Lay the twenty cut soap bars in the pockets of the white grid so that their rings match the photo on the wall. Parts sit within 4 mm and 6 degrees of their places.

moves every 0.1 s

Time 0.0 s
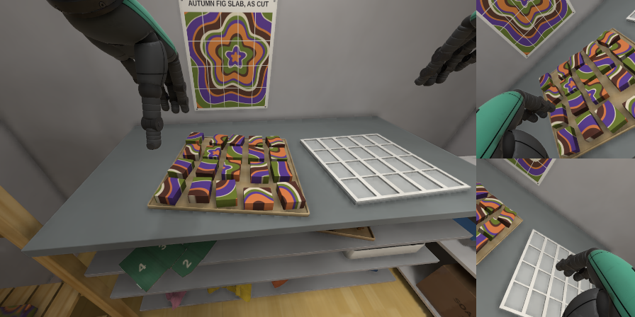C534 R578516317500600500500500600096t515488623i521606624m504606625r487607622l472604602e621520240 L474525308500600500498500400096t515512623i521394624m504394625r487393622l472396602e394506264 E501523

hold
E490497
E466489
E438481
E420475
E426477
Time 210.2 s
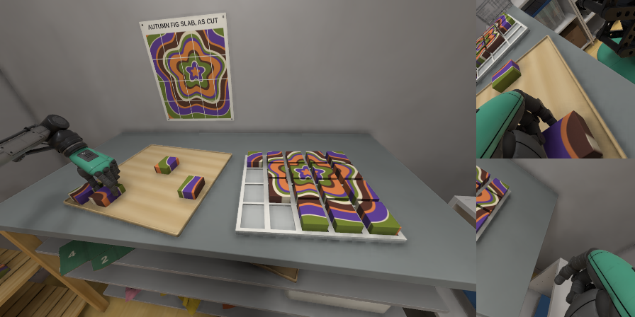C531 R615542282500600500530500595040t515509624i515584625m506544574r491540566l479539560e620536186 L389589353500600500405500530036t515488624i515419625m506456574r490460566l478461559e388540284 E518521

Lt500498500i500504500
Lt501493500i501510500m500500498r500499498l501500498
Lt501488499i501515499m500500497r500500497
Lt501486498i501514498m500500497l501500497
L500499500t500484498i501515498m500500497r500500497
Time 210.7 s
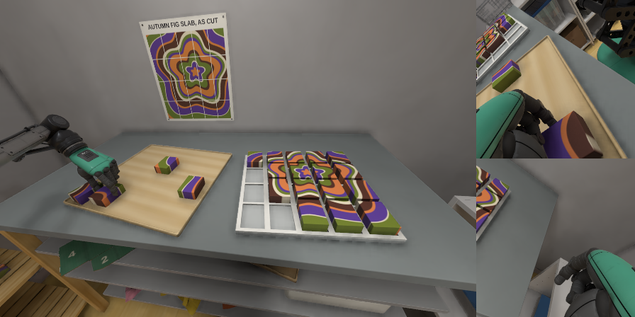C531 R615542282500600500530500595040t515509624i515584625m506544574r491540566l479539560e620537186 L389589353500600500405500530033t515487624i515421626m507456572r490460563l479461557e388540284 E518521

L500492500m500500497r500500497l501500498
L500484500m500500497r500500497l500500498
L502473499500498500500t501485498m500500497r500500497l500500498
L507467498500495500500
L520468495500486500500t501486498m500500497r500499497l500499498
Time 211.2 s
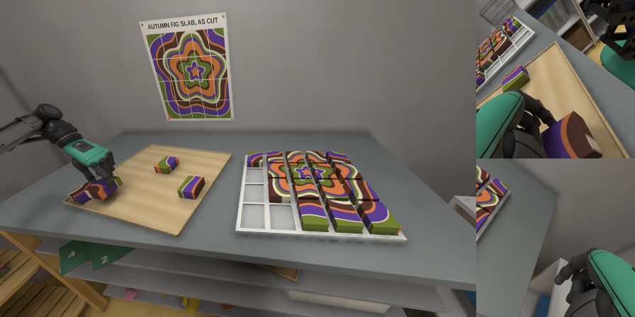C531 R615542282500600500530500595040t515509624i515584625m506544574r491540566l479539560e620536186 L390580352500600500404500527033t515486624i515421625m507456567r490460559l479461554e387538283 E518521

L533475492500476500500
L545484489500467500500i501514498m500500497l500499498
L552491488500462500500
L555497487500460500500i501513498m500499498r499499499l500499499
L556499487501460499500t501487499l500499499
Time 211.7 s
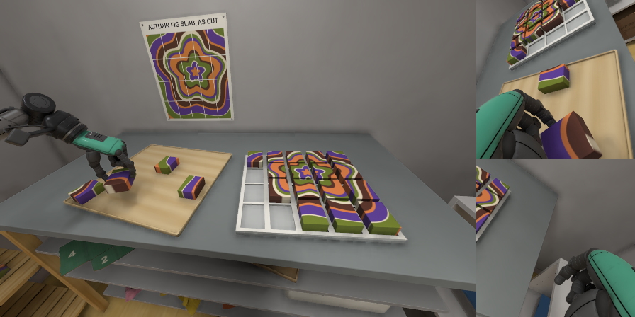C531 R615542282500600500530500595040t515509624i515584625m506544574r491540566l479539560e620536186 L412573348498600499404498473033t515487624i514421625m507456564r490459557l478459552e375539264 E518521

L556500487501459499500r499499499
L556499488501459499500r500498499
L556500488501460499500
L556499488501460499500
L555500488500460499500
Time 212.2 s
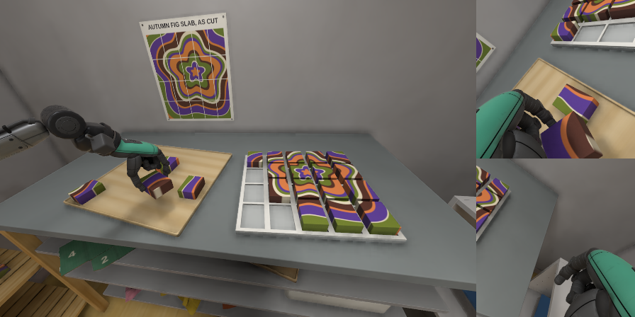C531 R615542282500600500530500595040t515509624i515584625m506544574r491540566l479539560e620536186 L440573341499600499444499417034t515487624i514421625m507455563r490457556l478458551e373538257 E518521

L555499489501459499500
L554499489501459500500e526498556
L554498489501459500500e539495566
L554498490501459500500e552491570
L555500489500459500500
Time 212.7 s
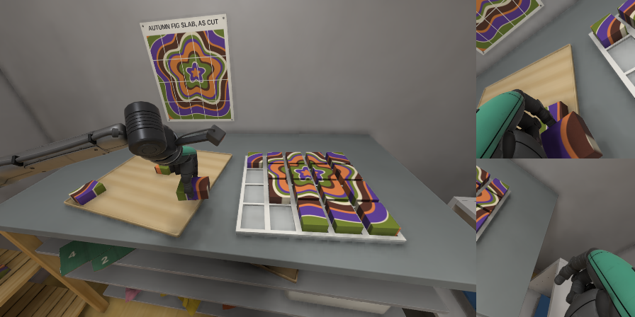C531 R615543282500600500530500595040t515509624i515584625m506544574r491540566l479539560e620537186 L468573336500600500511500401034t515487624i514421625m507455563r490457556l478458551e388537285 E518521

L555499489500459500500e575485560
L555499488499460500500e582474547
L555499489500460500500e584462532
L554499488500460500500e585458518
L554499488500460500500e584460506
